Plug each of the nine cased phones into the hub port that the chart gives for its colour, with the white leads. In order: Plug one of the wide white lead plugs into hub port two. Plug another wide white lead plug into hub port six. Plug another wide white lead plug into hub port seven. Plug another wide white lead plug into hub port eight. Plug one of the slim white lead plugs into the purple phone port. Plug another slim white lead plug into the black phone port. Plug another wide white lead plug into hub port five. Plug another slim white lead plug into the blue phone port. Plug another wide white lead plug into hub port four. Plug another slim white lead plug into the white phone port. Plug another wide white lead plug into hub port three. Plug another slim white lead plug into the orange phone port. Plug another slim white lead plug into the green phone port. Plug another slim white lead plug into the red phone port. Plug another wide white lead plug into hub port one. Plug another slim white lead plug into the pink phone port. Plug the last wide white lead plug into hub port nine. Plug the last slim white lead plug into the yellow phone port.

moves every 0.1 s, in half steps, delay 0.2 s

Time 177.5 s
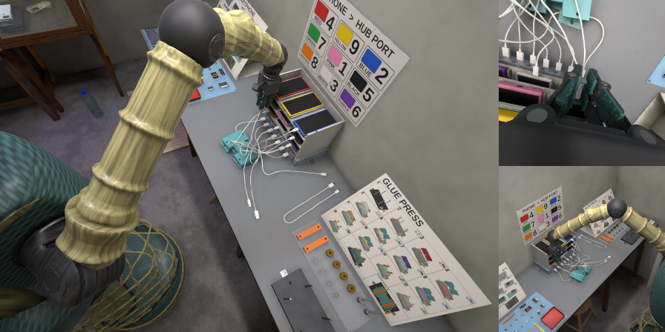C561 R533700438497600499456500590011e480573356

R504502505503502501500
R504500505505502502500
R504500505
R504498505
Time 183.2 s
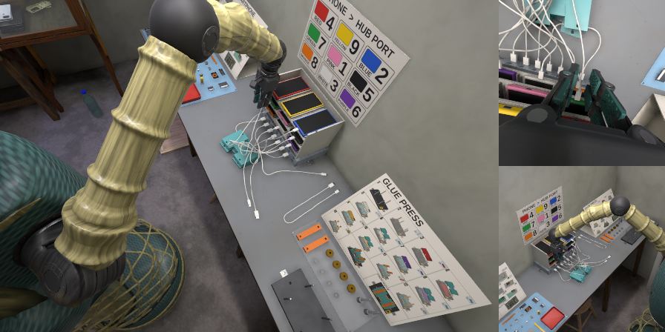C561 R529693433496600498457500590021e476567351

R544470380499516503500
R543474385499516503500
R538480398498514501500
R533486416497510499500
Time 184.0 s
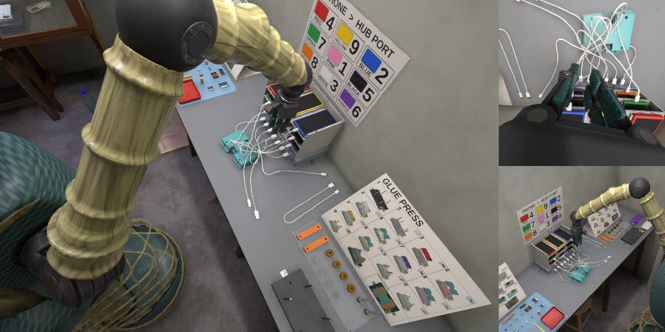C561 R542680391495600500475499597021e479547324

R530518419498510501500
R528520429499510498500
R523520444499508498500
R525520452498508501500
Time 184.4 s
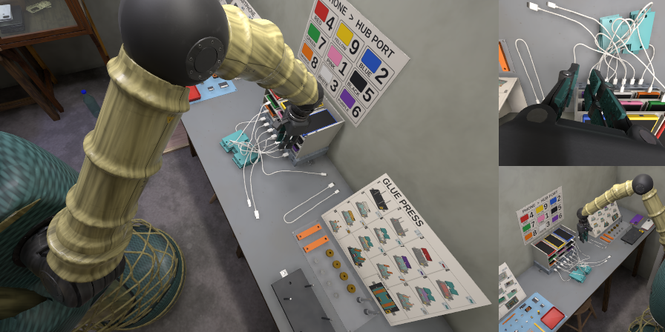C561 R548682375494600499482499598021e482546316

R549536452498512501500
R574554459500514500500
R593568483500516500500
R601572512500516500500
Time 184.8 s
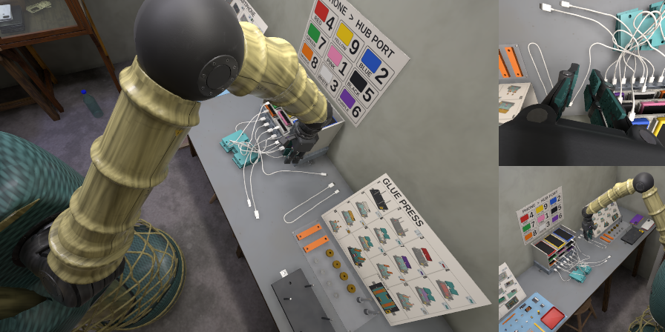C561 R555688364494600500490500599021e488548313

R600572535499516498500
R598572544499514498500
R594572546499514498500
R586576541501512497500
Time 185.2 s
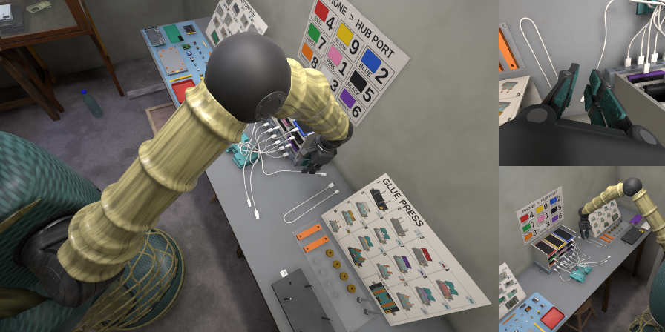C561 R577703364493600500501500600021e505563319

R559576531501508497500
R532570519
R511550510503502497500
R500530504
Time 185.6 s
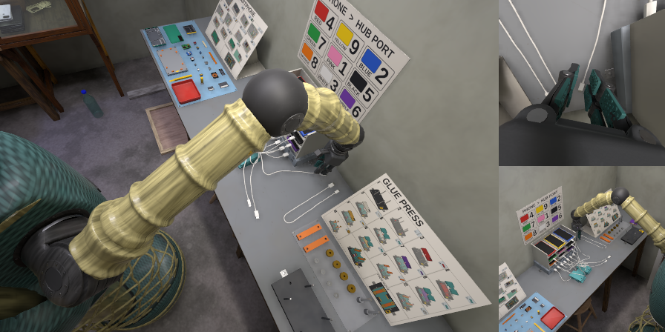C561 R593718372493600500509501600021e518584328

R497512503502500499500
hold
hold
hold
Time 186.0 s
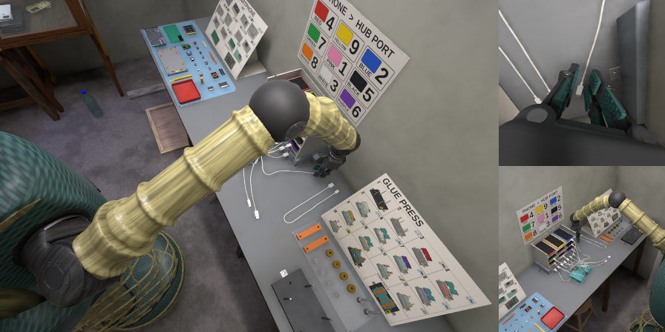C561 R596728373494600501511500599021e521590330

hold
hold
R500500500
R501504502
R502508504
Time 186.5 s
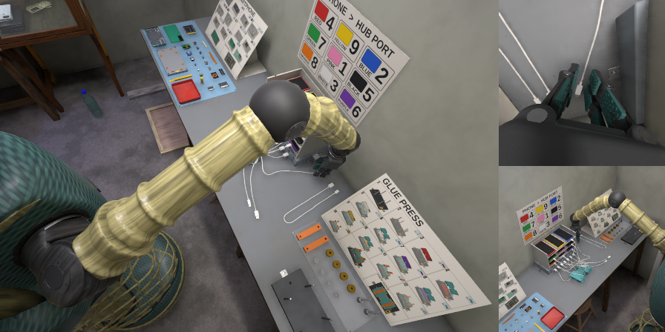C561 R596728374494600501511500599021e521590330

R502510504
R500510500
R497510499
R498510501
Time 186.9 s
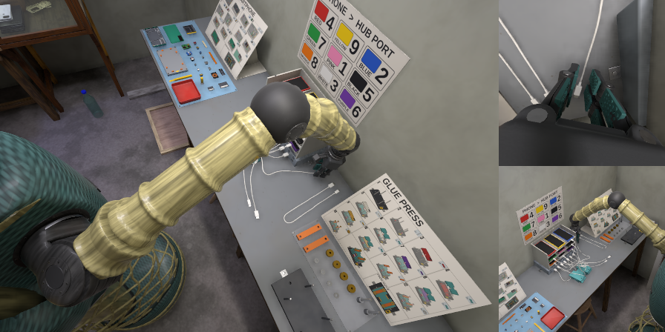C561 R597730374494600501511500599021e521592330

R498510501
R498510501
R498506501
hold
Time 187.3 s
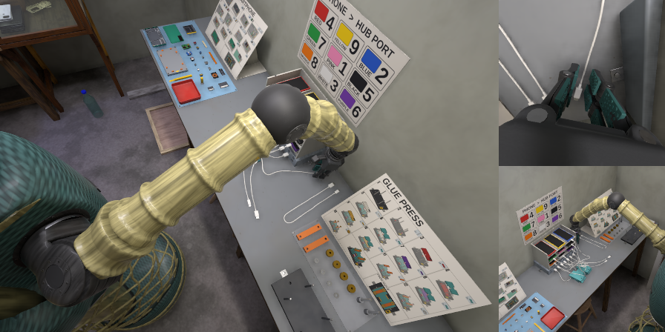C561 R597732374494600501511500599021e522593331

R498504501500500500490
R498504501500500500490
R500504500498500501482
hold
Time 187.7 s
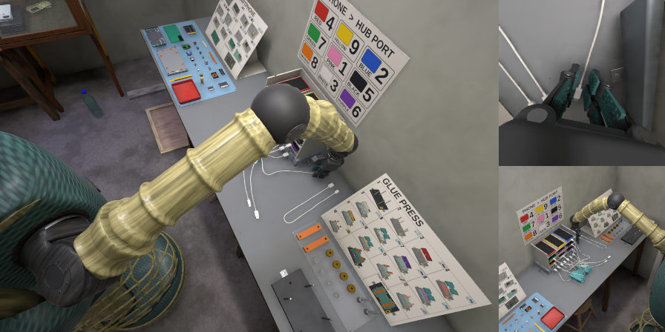C561 R596732374495600501511500599012e522593331

hold
hold
hold
hold
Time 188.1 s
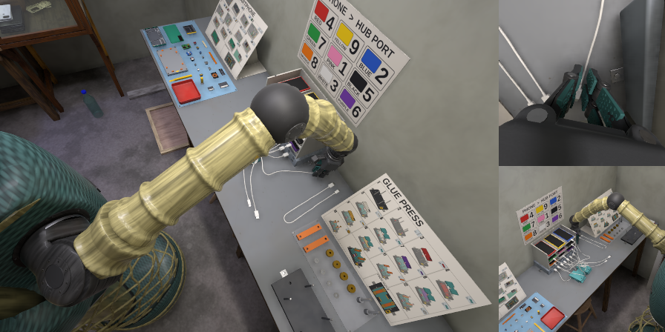C561 R596732374495600500511500599011e522594331

R499484498
R497458499
R495422498
R488394497e472432471
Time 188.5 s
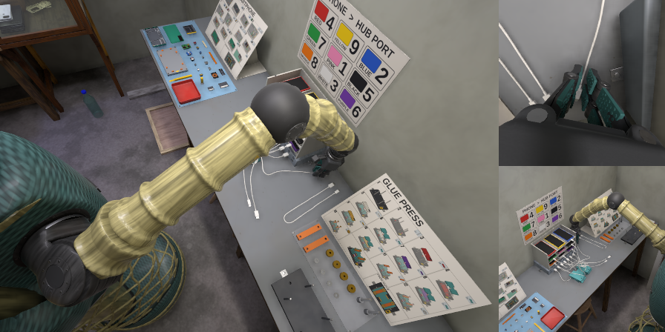C561 R597730374494600500511500599011e521593331

R468384488500496500500e460416463
R446392478500494500500
R422410467501492502500
R404422461499488503500
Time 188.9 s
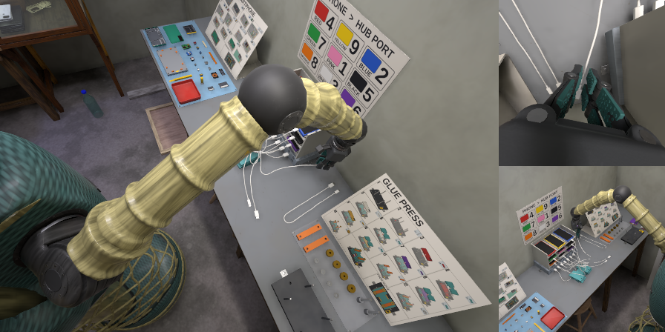C561 R592709372495600501509500600011e515579325

R398432457498486501500
R396434458498488501500
R393436466499486503500
R389438477499486503500
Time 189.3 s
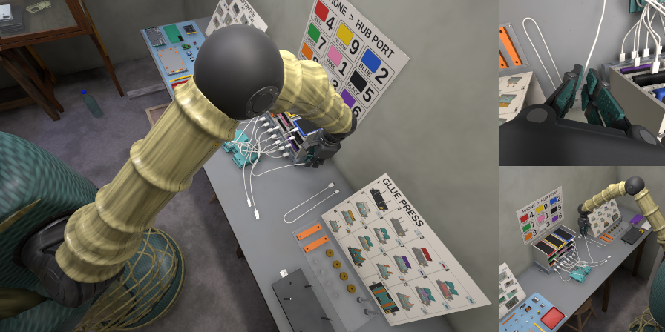C561 R572692364495600501500499600011e500558316

R386444500498484501500
R385452522498484501500
R398464541499484503500
R413474551499486503500
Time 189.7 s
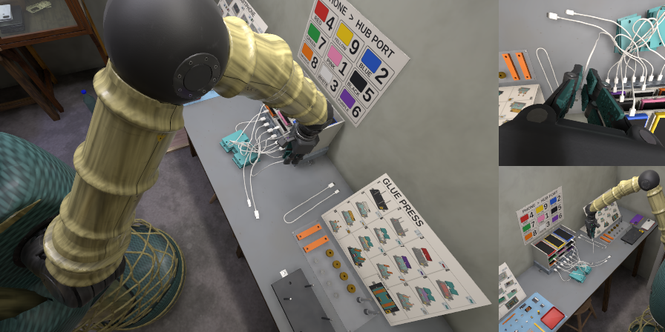C561 R549680360496600500489499599011e482542308

R436486552499490503500
R450492550499492503500
R451494557501492502500
R445494570502490499500
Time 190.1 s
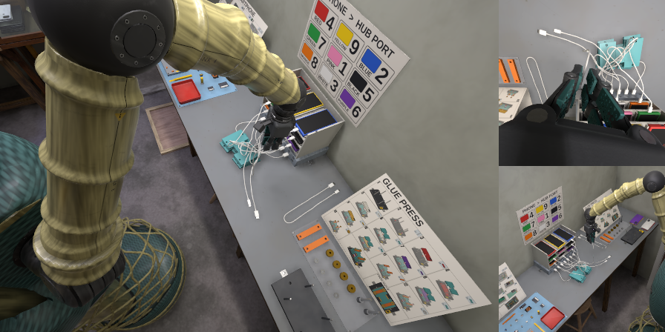C561 R532675370495600498481501598011e469537310

R442498591500486500500
R441502609500484500500e487518554
R454512619501484502500e497528563
R471518622503486501500e504538573
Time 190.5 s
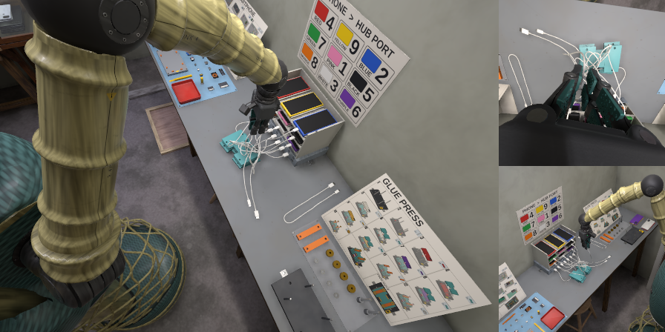C561 R521674384495600498474501596011e463538318

R484526623503486501500e514548577
R499530623502486499500e521556578
R525532616502488499500
R545530603502490499500
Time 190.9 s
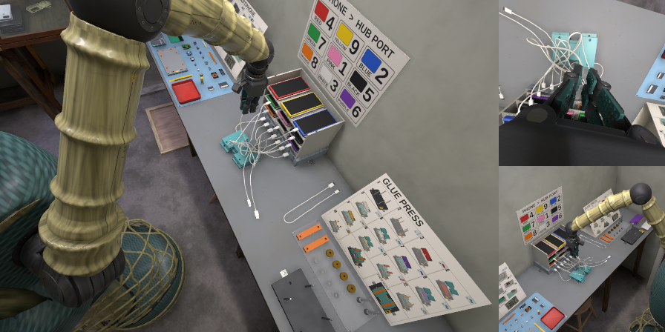C561 R514677410495600497463501593011e463546334

R560524576
R563518549
R551510526
R532504514502500499500
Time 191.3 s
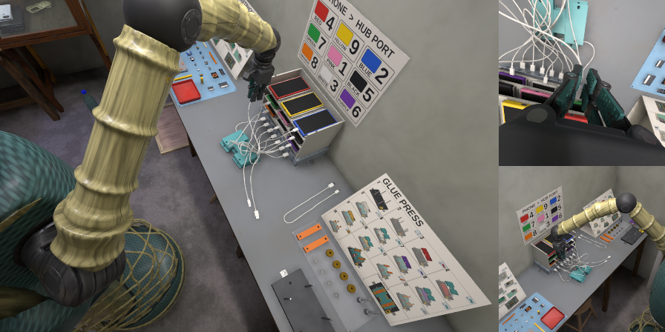C561 R524684433495600497456501590011e470560349

R516502506
R505500502
hold
hold
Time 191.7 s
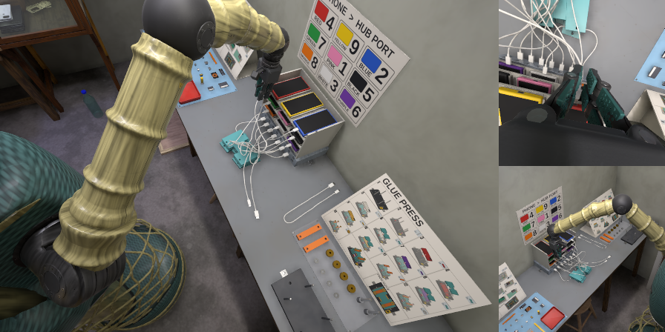C561 R529685436495600498456500590011e476566351

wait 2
R500500500
R503500501
R506500504
hold
R503500501
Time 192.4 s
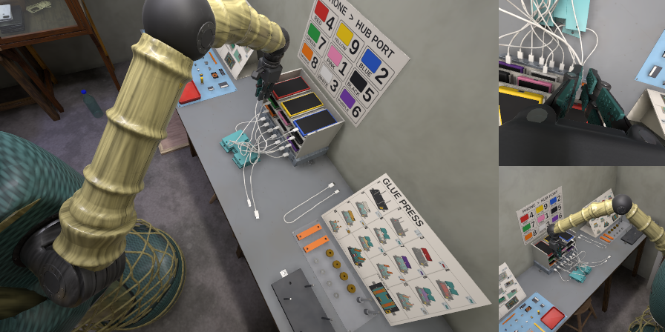C561 R530685436495600498456500590011e476566351

R503498501
R503498503
R506500504
R506502504
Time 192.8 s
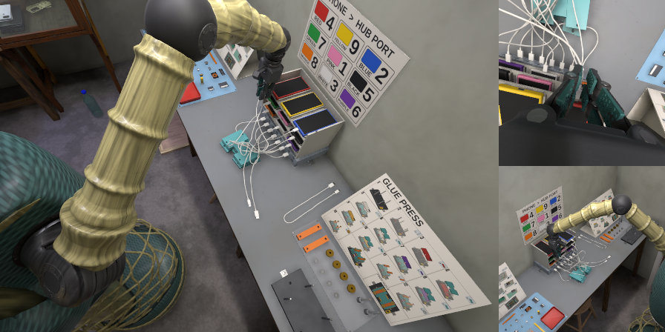C561 R531685437495600498456500590011e476566352

R508500503
R508500503
R509500505
R511500504
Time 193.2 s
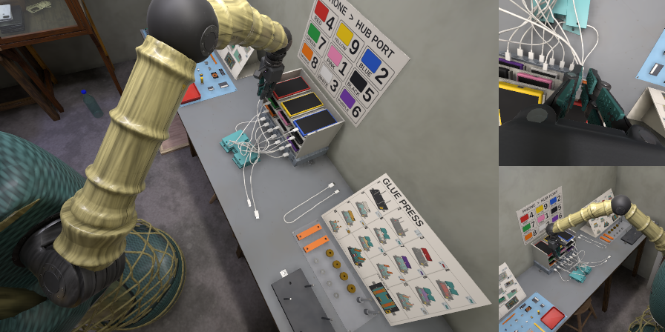C561 R532685437495600497456500590011e477568352

R511500506
R513500505
hold
hold
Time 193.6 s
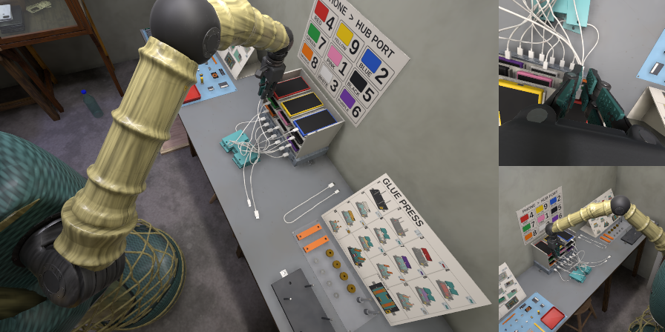C561 R533685438495600497456500590011e478568353

hold
hold
R502500499
R497500497
R495500498
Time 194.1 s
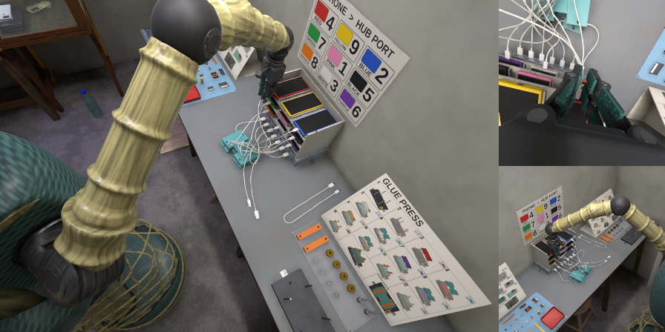C561 R533685438495600497456500590011e478569353

hold
hold
R500498500500500500500
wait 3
R498500501500500500510
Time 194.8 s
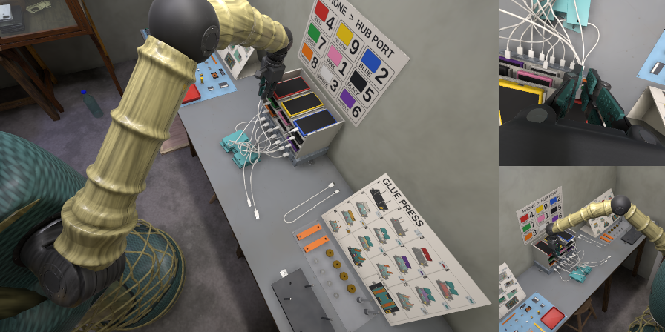C561 R533685438496600498456500590011e477568352

hold
hold
R499498498
R494492496
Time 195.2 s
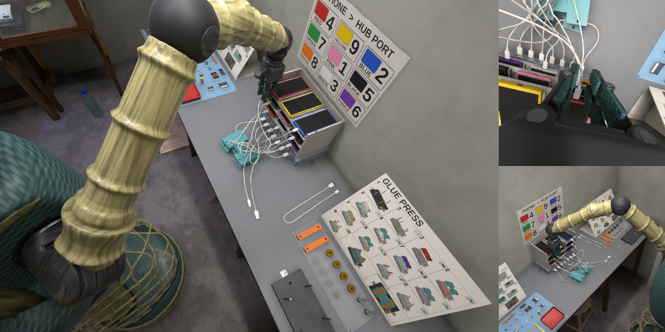C561 R533685438496600498456500590021e477568352

R483480490
R475464472
R478454440500498500500
R495454408
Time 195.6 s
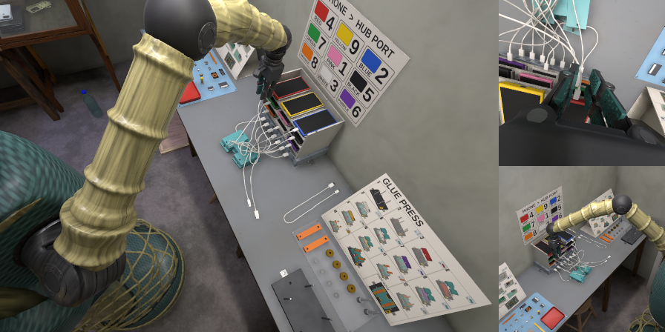C561 R530683436496600498456500590021e476566351

R522474386502498499500
R542492377501498497500
R548500376499498498500
R548498376499498498500
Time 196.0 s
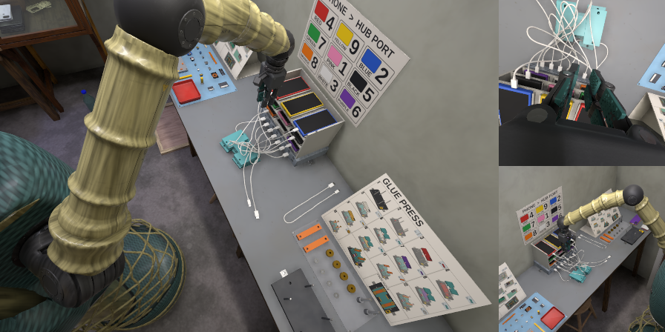C561 R532675416497600499455499589021e473553337

R548498376499498498500
R550500375499498498500
R551502377499498498500
R555508382501498497503
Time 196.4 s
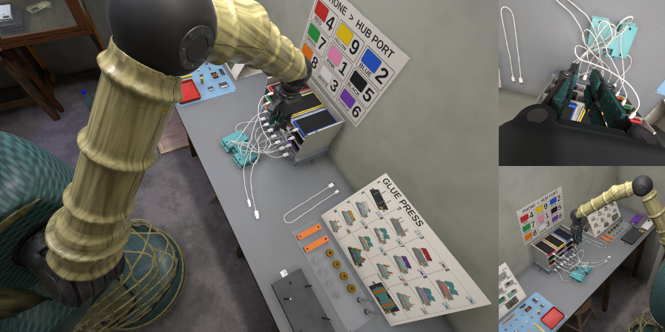C561 R541675393498600500454499589021e478546320

R565518389500498496500
R577534403498498496500
R590554426499498498500
R597570453499498498500e583550485
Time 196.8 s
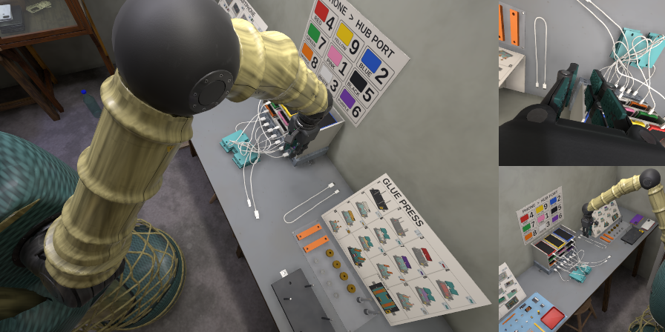C561 R555678364501600501452499588024e485543304

R599582476500498496500
R599586492500498496500
R598588500500498496500
R598590505
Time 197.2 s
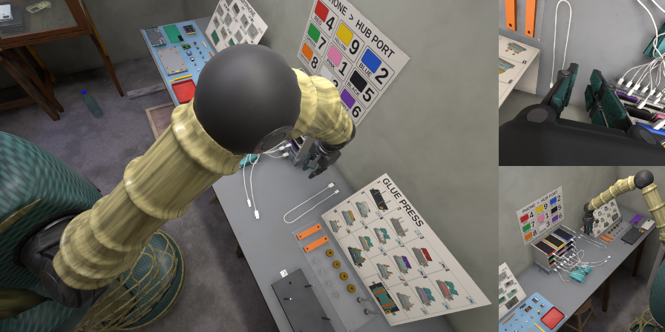C561 R576694355502600502450499587024e502553300

R594594505501498497500
R579594505
R552588503502498495500
R528572503
